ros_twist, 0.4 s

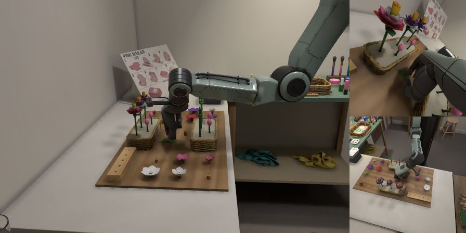R 539 352 814, -1 0 -100, 82 -57 -1, 3, tips 22 40 129, 24 73 130, 8 52 89, -13 49 79. Base. Camera -197 1060 1261, 67 -66 -34, -72 -70 -4

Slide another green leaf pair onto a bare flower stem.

twist: {linear: {x: 0.012, y: -0.006, z: 0.004}, angular: {x: 0.00, y: 0.00, z: -0.09}}
gripper: {position: 0.004}
thumb: {thumb_x: 0.000, thumb_y: 0.000, thumb_z: 0.000}
index: {index_x: 0.000, index_y: 0.000, index_z: 0.000}
middle: {middle_x: 0.000, middle_y: 0.000, middle_z: 0.000}
ring: {ring_x: 0.000, ring_y: 0.000, ring_z: 0.000}
cmd_vel: {linear: {x: 0.000, y: 0.000}, angular: {z: 0.000}}
